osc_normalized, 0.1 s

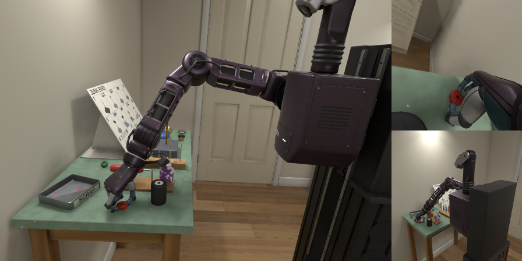R 537 86 0, 0 0 -100, 57 82 0, 14, tips 16 21 91, 15 57 93, 6 38 53, -9 36 47, -18 36 43. Base. Camera 338 602 400, 3 -95 -30, -100 -5 7

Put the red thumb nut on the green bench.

[0.000, 0.000, 0.000, 0.000, 0.000, 0.000, 0.49, -0.003, -0.015, -0.002, -0.001, 0.017, -0.001, 0.000, -0.003, 0.007, 0.000, 0.000, 0.000, 0.000, 0.000, 0.000, 0.000, 0.000, 0.000]
